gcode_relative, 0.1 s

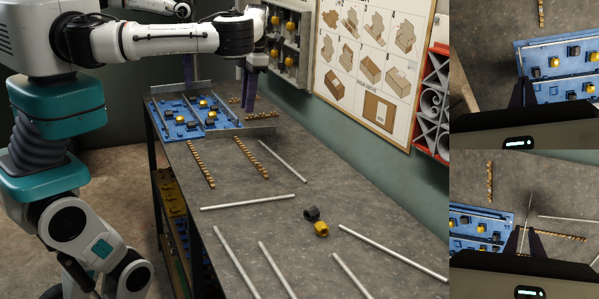R 491 -275 104, -7 7 -99, -40 -92 -4, 24. L 569 114 75, -1 0 -100, -42 -91 1, 5. Base. Camera -365 -1151 552, 59 68 -43, 75 -67 -2

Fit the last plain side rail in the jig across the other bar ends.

T1 G91 G1 X1.5 Y-0.5 Z-1.6 A-0.7 B-0.2 C-0.1 S24.4
T2 G91 G1 X0.9 Y-0.3 Z-1.8 A0.0 B0.0 C0.0 S0.0
